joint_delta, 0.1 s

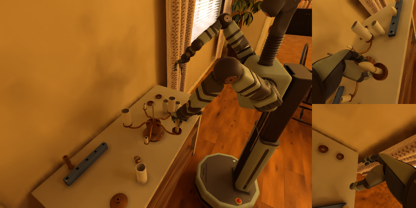R joints 142 17 35 108 64 -6 29, 523 -239 1095, 0 0 -100, 71 -71 0, 68, tips 13 -1 104, 20 79 105, 6 80 105, -8 34 55. L joints 137 27 1 122 -15 3 -69, 449 188 964, 1 0 -100, -67 75 -1, 24, tips 12 -21 104, 20 -58 105, 5 -57 105, -8 -36 47. Torso joints 795. Base. Camera 363 905 1642, 23 -77 -60, -96 -27 -2

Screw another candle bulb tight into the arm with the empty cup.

R500500500500500500500501t500499500i500500500m500501500r500500500 L459485491383428253301485t502482494i499510498m500508497r500500500 B500500500
